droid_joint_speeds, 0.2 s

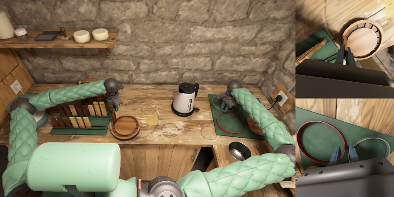R joints 120 82 -124 88 -86 86 -103, 681 -775 982, 0 0 -100, 95 31 0, 26. L joints 90 31 -82 113 92 -97 -145, 665 0 1043, 0 1 -100, -74 -67 0, 8. Torso joints 643. Base. Camera -91 -176 1873, 71 -4 -70, -5 -100 0

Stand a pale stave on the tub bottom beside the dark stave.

[0.00, 0.00, 0.00, 0.00, 0.00, 0.00, 0.00, 0.76, -0.02, 0.01, 0.00, 0.01, -0.01, 0.03, -0.01, 1.00, 0.000, 0.000, 0.000, 0.00]
